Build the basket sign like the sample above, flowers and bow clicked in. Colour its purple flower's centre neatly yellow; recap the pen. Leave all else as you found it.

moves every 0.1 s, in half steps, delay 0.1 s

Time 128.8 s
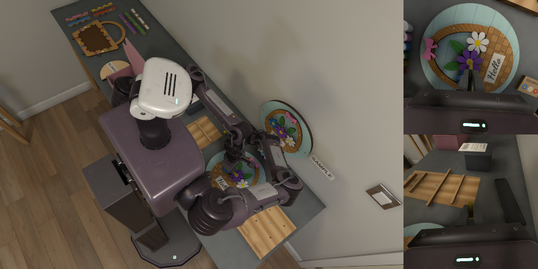C561 R545785412436559548560500580011e577699314 L552785361513598488434500425011e498699425

L505500508
L502500511
L498500511
L493500510
L490500508
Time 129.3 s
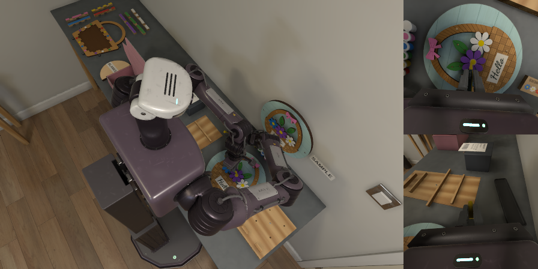C561 R545785412436559548560500580011e577699314 L553785363513598488434500425011e497699426

L490500505
L487500501
L487500499
L489500495
L490500493
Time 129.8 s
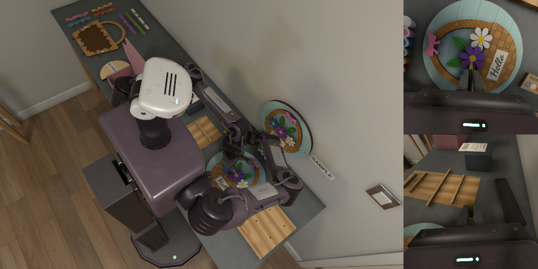C561 R545785412436559548560500580011e577699314 L550785364514598489434501425011e496699427

L492500490
L495500490
L498500489
L500500488
L505500489
